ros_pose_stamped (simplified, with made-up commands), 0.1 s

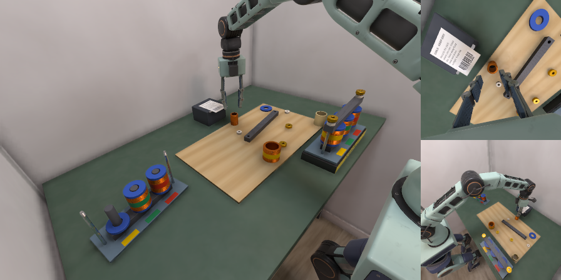R 655 -186 916, 0 1 -100, -62 -79 -1, 48. Base. Camera 130 384 1276, 64 -52 -57, -68 -73 -9
pose: {position: {x: 0.6551, y: -0.1861, z: 0.9158}, orientation: {x: -0.946, y: 0.325, z: 0.002, w: 0.004}}
gripper: {position: 0.0484}
base: {forward: 0.0000, left: 0.0000, turn_left: 0.000}

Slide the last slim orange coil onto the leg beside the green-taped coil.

pose: {position: {x: 0.6575, y: -0.1973, z: 0.9025}, orientation: {x: -0.946, y: 0.326, z: -0.001, w: 0.002}}
base: {forward: -0.0001, left: 0.0000, turn_left: 0.000}
